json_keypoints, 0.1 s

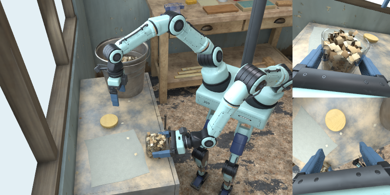R 422 -393 977, -1 1 -100, -91 -41 0, 94. L 479 -151 853, 56 -80 -21, -82 -57 2, 90. Camera 1086 274 1748, -61 -47 -64, -59 81 -3
{"right": {"points": [422.8, -394.3, 1097.3, 474.0, -369.6, 977.2, 369.9, -416.2, 977.4]}, "left": {"points": [412.8, -54.9, 878.5, 434.4, -182.7, 854.1, 524.5, -120.0, 852.3]}}

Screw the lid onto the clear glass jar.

{"right": {"points": [429.3, -390.4, 1040.3, 480.2, -364.1, 920.5, 378.3, -415.2, 920.2]}, "left": {"points": [412.9, -55.0, 877.8, 438.5, -180.1, 853.3, 520.5, -123.0, 851.3]}}
